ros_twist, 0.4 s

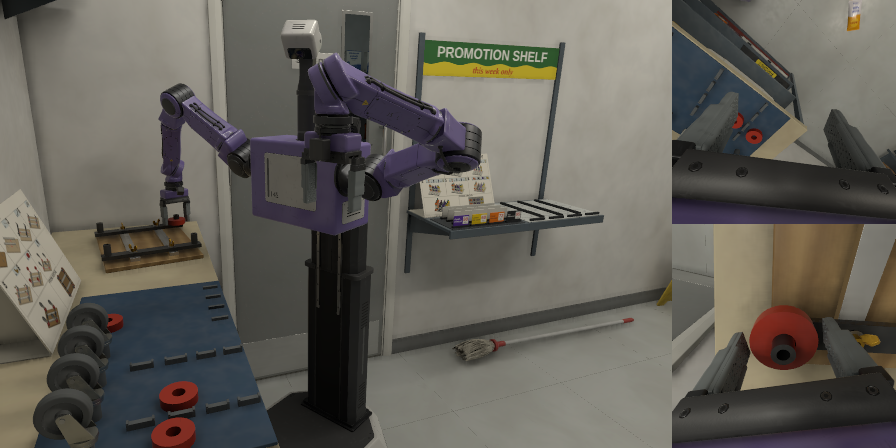R 72 -662 53, 1 0 -100, 99 -14 1, 80. L 436 392 357, 0 0 -100, 0 100 0, 94. Base. Camera 1098 906 550, -77 -58 -27, -61 79 2

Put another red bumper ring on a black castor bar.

right_twist: {linear: {x: 0.030, y: 0.018, z: 0.084}, angular: {x: 0.00, y: 0.00, z: -0.01}}
right_gripper: {position: 0.080}
left_twist: {linear: {x: 0.000, y: 0.000, z: 0.000}, angular: {x: 0.00, y: 0.00, z: 0.00}}
left_gripper: {position: 0.094}
cmd_vel: {linear: {x: 0.000, y: 0.000}, angular: {z: 0.000}}
